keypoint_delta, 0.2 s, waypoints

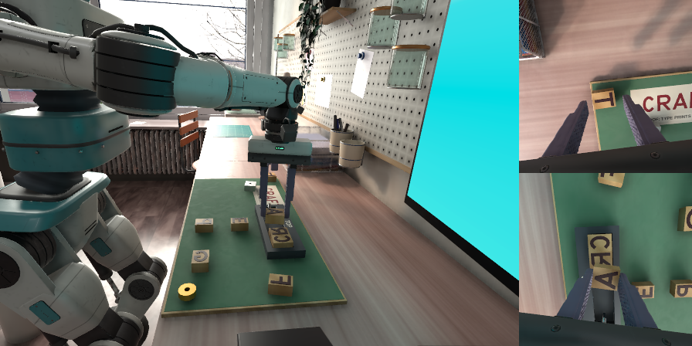R 46 288 582, -1 100 0, -100 -1 6, 41. L 57 297 973, 0 100 1, 17 1 -99, 58. Base. Camera 1104, 1 32 95, 100 -4 0

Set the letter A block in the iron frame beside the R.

R505501511496500511509500491 L500500500
